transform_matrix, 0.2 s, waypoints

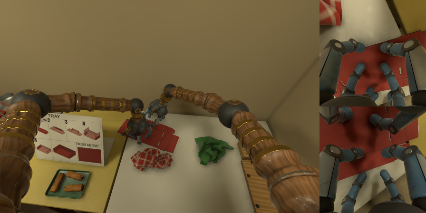R 774 118 37, -12 44 -89, 96 29 1, 62, tips 0 -41 179, 41 0 179, 0 40 179, -45 9 179. L 648 177 22, -1 2 -100, -16 99 2, 59, tips 0 38 179, 38 0 179, 2 -40 179, -40 1 180. Base. Camera 114 6 867, 69 5 -72, 8 -100 0
right matrix: -0.265 0.957 -0.121 0.774 0.851 0.291 0.437 0.118 0.453 0.013 -0.892 0.037; gripper: 0.062; thumb: 0.000 -0.041 0.179; index: 0.041 0.000 0.179; middle: 0.000 0.040 0.179; ring: -0.045 0.009 0.179
left matrix: -0.987 -0.159 -0.012 0.648 -0.159 0.987 0.018 0.177 0.008 0.020 -1.000 0.022; gripper: 0.059; thumb: 0.000 0.038 0.179; index: 0.038 0.000 0.179; middle: 0.002 -0.040 0.179; ring: -0.040 0.001 0.180
base: 0.000 0.000 0.000

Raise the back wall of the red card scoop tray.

right matrix: -0.256 0.957 -0.138 0.765 0.844 0.291 0.451 0.122 0.471 -0.002 -0.882 0.032; middle: 0.000 0.041 0.179; ring: -0.039 -0.004 0.179
left matrix: -0.986 -0.158 -0.051 0.644 -0.160 0.986 0.036 0.177 0.044 0.043 -0.998 0.005; gripper: 0.084; index: 0.038 0.000 0.178; middle: -0.001 -0.065 0.185; ring: -0.056 0.002 0.186
